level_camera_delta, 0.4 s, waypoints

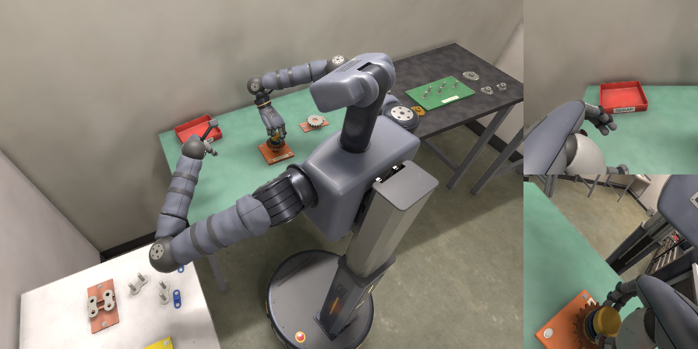R 32 930 961, -1 100 0, 62 0 -78, 35, tips 15 22 124, 24 71 125, 6 72 126, -10 43 56, -22 42 51. L -220 854 817, 37 85 38, 72 0 -69, 50, tips 15 -15 124, 24 -79 126, 7 -80 125, -10 -40 66, -21 -39 60. Base. Camera 1031, -2 78 63, 100 3 0

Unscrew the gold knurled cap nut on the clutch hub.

R498500500500477499506t500496500i500504500m500504500r500500500l500500500 L500500500500500500501t500500500i500500500m500500500r500500500l500500500 B500500500
